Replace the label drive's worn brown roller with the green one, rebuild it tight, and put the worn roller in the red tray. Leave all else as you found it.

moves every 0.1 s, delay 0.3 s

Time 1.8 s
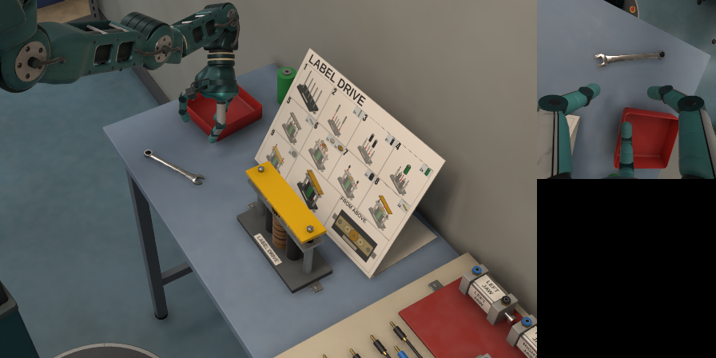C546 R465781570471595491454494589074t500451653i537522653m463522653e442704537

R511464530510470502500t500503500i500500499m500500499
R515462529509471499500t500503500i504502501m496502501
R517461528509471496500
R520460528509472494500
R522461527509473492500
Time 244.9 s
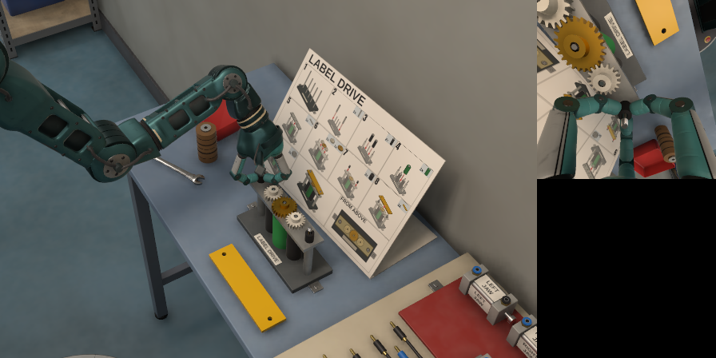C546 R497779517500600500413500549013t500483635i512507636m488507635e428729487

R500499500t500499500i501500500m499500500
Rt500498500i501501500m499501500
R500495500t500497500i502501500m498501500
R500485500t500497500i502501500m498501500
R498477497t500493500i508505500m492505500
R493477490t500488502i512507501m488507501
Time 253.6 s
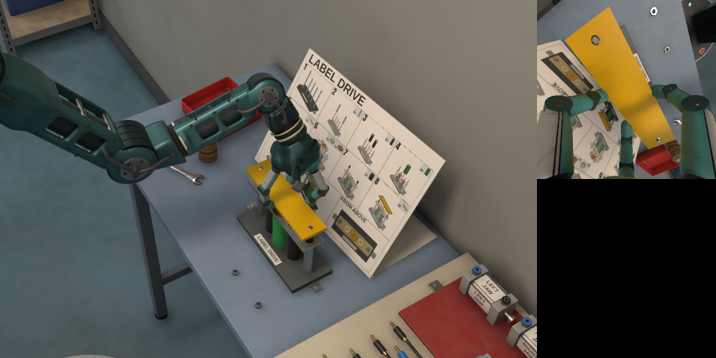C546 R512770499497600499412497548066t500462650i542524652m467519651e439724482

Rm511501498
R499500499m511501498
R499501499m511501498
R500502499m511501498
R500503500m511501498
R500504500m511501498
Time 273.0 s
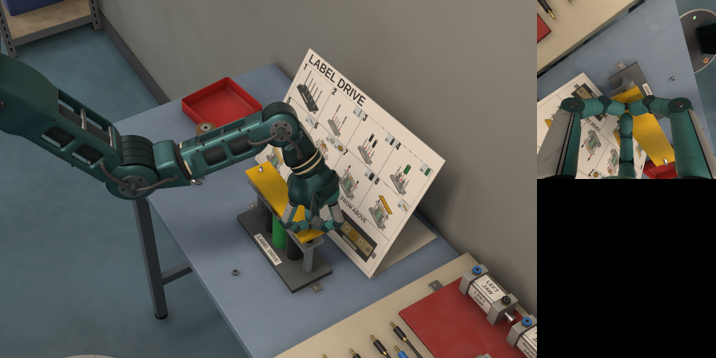C546 R521770477499600499404500529008t500488636i511506636m490506636e440726470

R499509501500563502500t500497504i500500501
R500508501500564502500m497502504
R500507500499555501500t500496505m497502505
R500499500499514501500m496502505
R500491501499469501500t500495506m496503506
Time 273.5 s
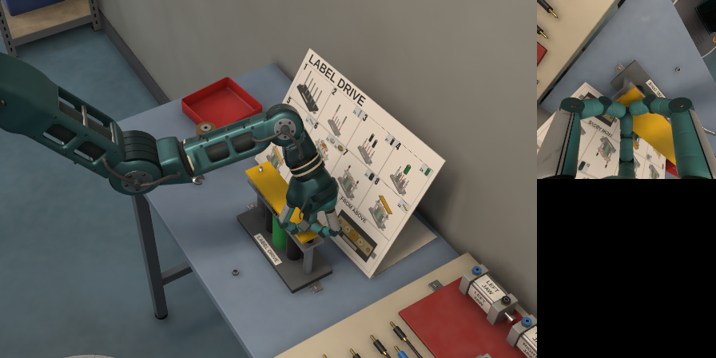C546 R521771477501600501442500581007t500489634i512507636m491505634e449718476

R499492500500444501500
R498495498499443500500t500499500m499500500
R498498498499463499500t500502498m501499498
R500499499500486499500t500502497m502499497
Rt500502498
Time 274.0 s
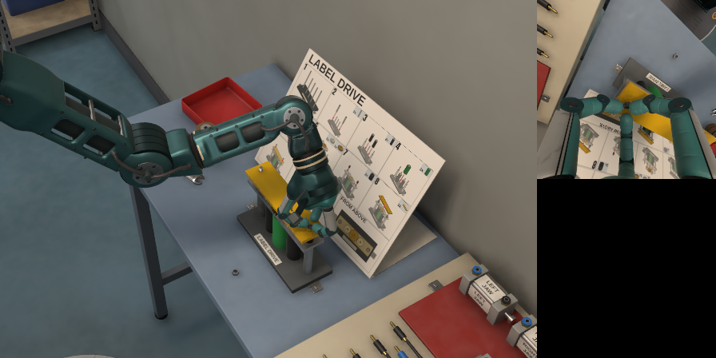C546 R521769478500600500426500567012t500485639i511507637m487507640e443723474

hold
hold
hold
R498500499
R498500499
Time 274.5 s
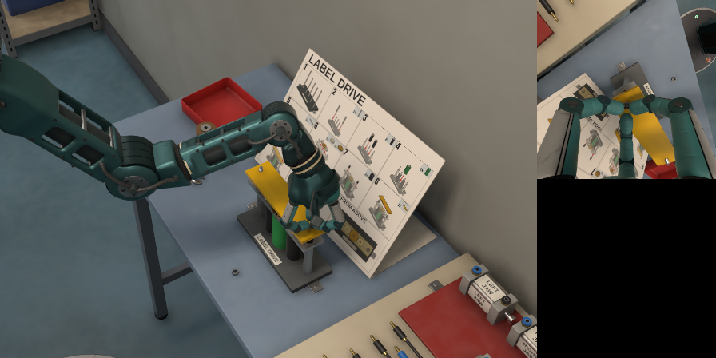C546 R521768477501600500413501549010t500487636i511507637m489507637e442724473

hold
hold
R500510501500475501500
R500517501500458501500
R499513499500488500500
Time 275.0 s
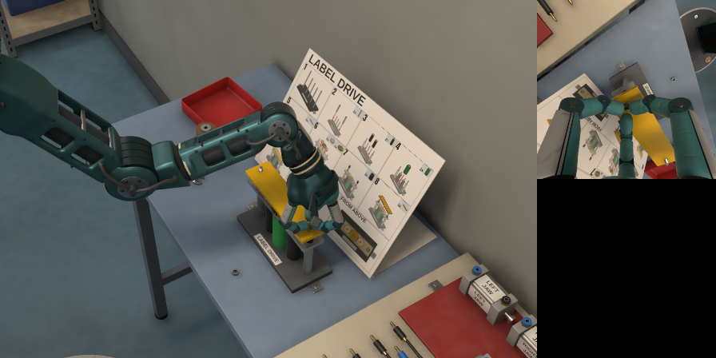C546 R521768477501600500413501549010t500487636i511507637m489507637e442724473

R498508499500533500500i499500499
R499508500500557501500t500497504
R500508500500562501500
R500507500500563501500t500496506
R499505500499555501500t500495507
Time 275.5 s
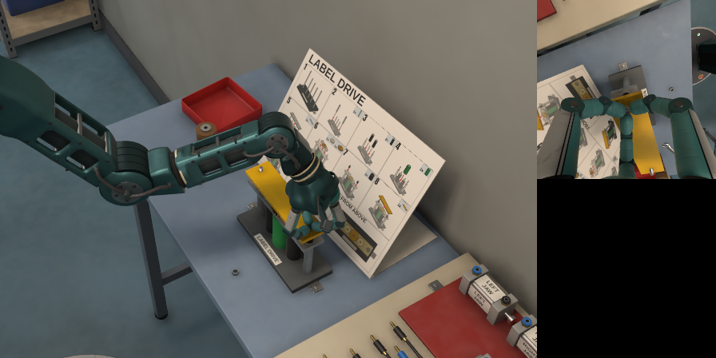C546 R521771477501600500413501549008t500490633i511507637m488507636e443723473

R499498500499513501500
R499491500500468501500t500494508m502499500
R499491499500444501500t500494506m501500500
R499496499500438500500t500497502
R499508499500437499500t500502497
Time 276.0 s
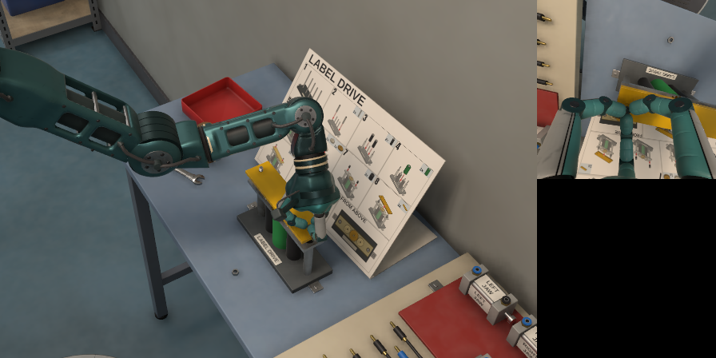C546 R521770477500600500460500592009t500488636i511507636m489507637e448718476

R500516499500446499500t500503496
R501513500500488499500
R500509500500533500500t500502498m498501502
R499508500500557501500m497501504
R500507500500563501500m497502505
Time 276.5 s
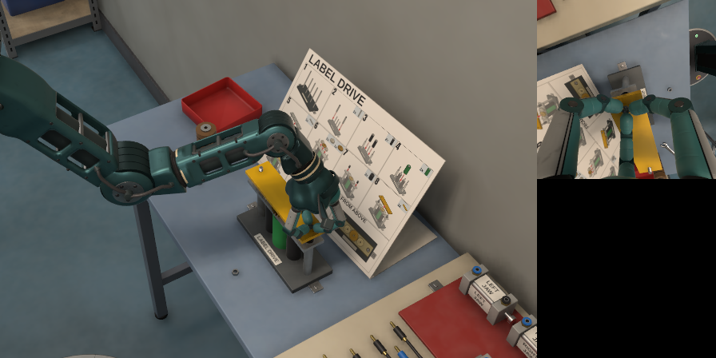C546 R521771477500600500401500517008t500486638i511507636m491505633e440726470

R500507500500564501500t500502499m496502506
R499505499499556500500m495503507
R499497499499513501500t500502499m495503508
R499490500499468501500i499499501m494503508
R499491500499444501500
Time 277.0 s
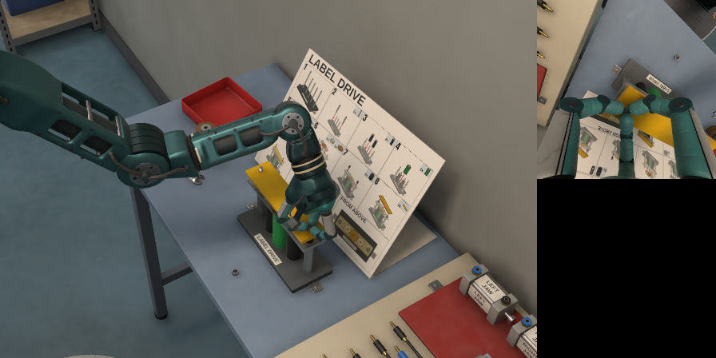C546 R521772478501600501461499592008t500487637i512507636m491505633e451715477

R499496499499439500500t500499500m499501501
R499508499500438500500m502499497
R500516499500446499500i500500499
R500513499500488499500m502499497
R499509500501534500500
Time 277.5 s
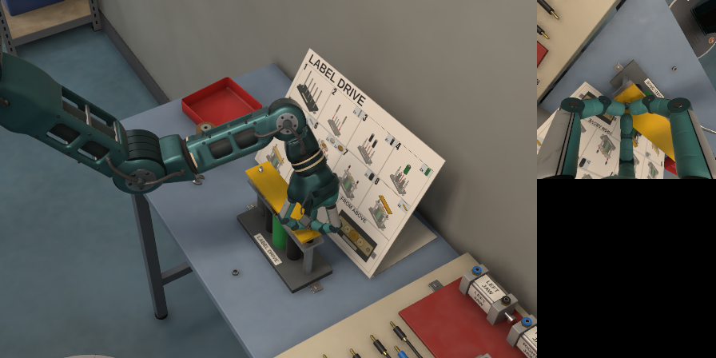C546 R521769477499600500412500548010t500488636i511506637m486508640e441725472

R499507501501558501500t500497504m502499499
R499507501500563501500t500497505m502499499
R499507501500563501500t500496506
R499505500499555501500t500496507m502499499
R500497500499514501500t500495507
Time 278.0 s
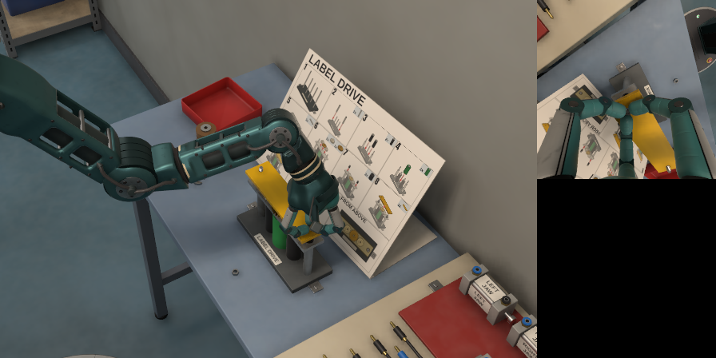C546 R521772477501600501425500566008t500490632i511506636m488507637e445721475

R500490501499469501500t500494508
R499491500500444501500
R498496498499439500500t500499501
R498508498500438500500t500502497m499500500
R499516499500446499500t500503496
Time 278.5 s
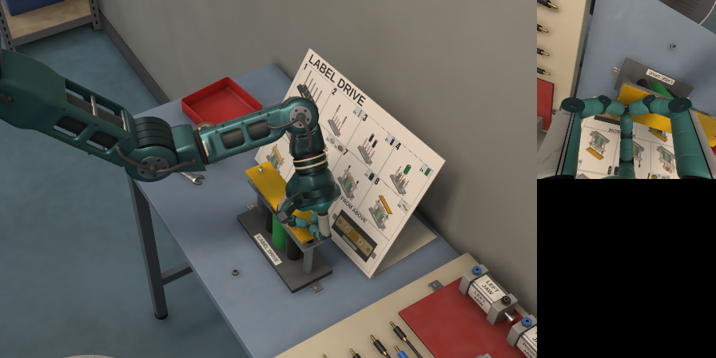C546 R521769478500600500442500581010t500485640i511506636m489506636e446721475

R501513499500488499500
R500509499500534501500
R499508500500557501500t500501499m498501504
R499507500500563501500m497502505
R499507500500564501500i500500501m497502506
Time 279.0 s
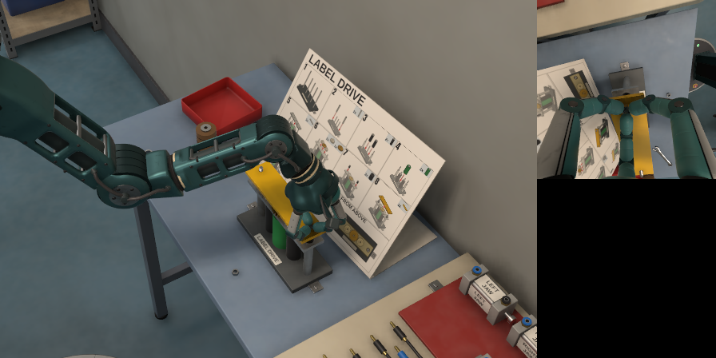C546 R521772477501600500404501529008t500487637i511506636m491505633e441725472

R499505499499556501500m496502507
R499497499498514501500m495503508
R499490500499468502500
R499491500499444501500m495503506
R499496499499439500500m499501500
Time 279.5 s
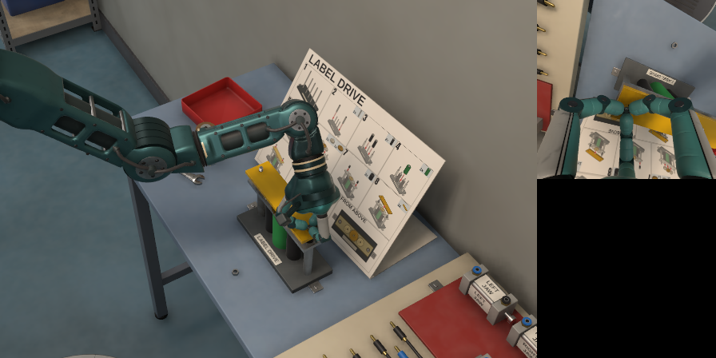C546 R521771477501600501472500596008t500487636i512507637m491505634e451716477

R498508498500439500500m502499497
R499516498500447499500
R500514499500488499500
R499509500500533501500t500498503m501499499
R499507500500557502500i500500499m501499499
